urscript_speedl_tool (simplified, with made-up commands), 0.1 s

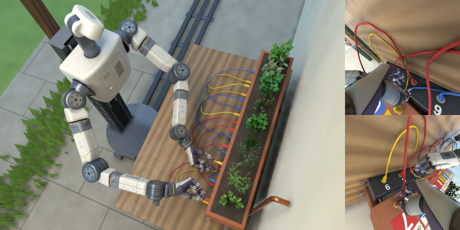R 0 1283 189, 87 16 -47, 32 55 77, 0, tips 16 43 123, 24 56 126, 6 48 123, -10 43 57, -22 41 52. L 48 1351 365, 95 16 -29, 32 -54 77, 26, tips 15 -26 125, 24 -67 125, 6 -68 125, -10 -40 66, -21 -39 59. Base. Camera 1422, -9 90 42, 99 10 0

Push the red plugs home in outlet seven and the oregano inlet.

right: speedl(in_tool([0.000, -0.009, 0.028, 0.00, 0.00, 0.00]), a=5)
right: rq_move(255)
right: set_thumb([0.000, 0.000, 0.000])
right: set_index([0.000, 0.000, 0.000])
right: set_middle([0.000, 0.000, 0.000])
right: set_ring([0.000, 0.000, 0.000])
right: set_little([0.000, 0.000, 0.000])
left: speedl(in_tool([0.000, 0.000, 0.000, 0.00, 0.00, 0.00]), a=5)
left: rq_move(186)
left: set_thumb([0.000, 0.000, 0.000])
left: set_index([0.000, 0.000, 0.000])
left: set_middle([0.000, 0.000, 0.000])
left: set_ring([0.000, 0.000, 0.000])
left: set_little([0.000, 0.000, 0.000])
set_base([0.000, 0.000, 0.00])
